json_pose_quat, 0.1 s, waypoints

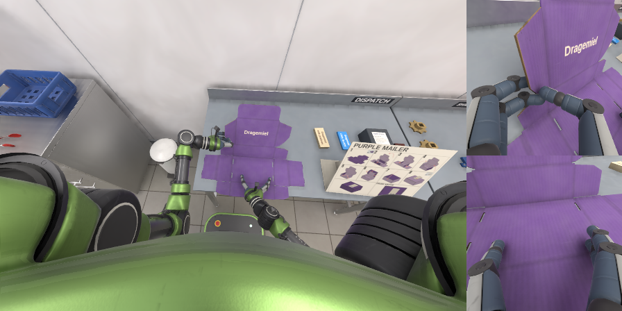R 360 -99 19, 86 -14 -49, -12 -99 6, 126, tips 0 -74 145, 12 74 147, -12 74 146. L 538 54 128, 60 -57 -56, -61 -78 14, 0, tips 0 2 128, 12 -20 136, -12 -5 127. Base. Camera 93 4 829, 44 3 -90, 7 -100 0
{"right": {"position": [0.360, -0.099, 0.019], "rotation": [0.057, 0.862, -0.038, 0.503], "gripper": 0.126, "thumb": [0.000, -0.074, 0.145], "index": [0.012, 0.074, 0.147], "middle": [-0.012, 0.074, 0.146]}, "left": {"position": [0.538, 0.054, 0.128], "rotation": [0.209, 0.844, -0.257, 0.422], "gripper": 0.000, "thumb": [0.000, 0.002, 0.128], "index": [0.012, -0.020, 0.136], "middle": [-0.012, -0.005, 0.127]}, "base": [0.000, 0.000, 0.000]}

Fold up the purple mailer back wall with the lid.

{"right": {"position": [0.358, -0.100, 0.011], "rotation": [0.055, 0.864, -0.035, 0.499], "gripper": 0.116, "thumb": [0.000, -0.073, 0.146], "middle": [-0.012, 0.065, 0.149]}, "left": {"position": [0.537, 0.054, 0.128], "rotation": [0.208, 0.844, -0.259, 0.422], "gripper": 0.013, "thumb": [0.000, 0.016, 0.129], "index": [0.012, -0.027, 0.132], "middle": [-0.012, -0.017, 0.129]}}
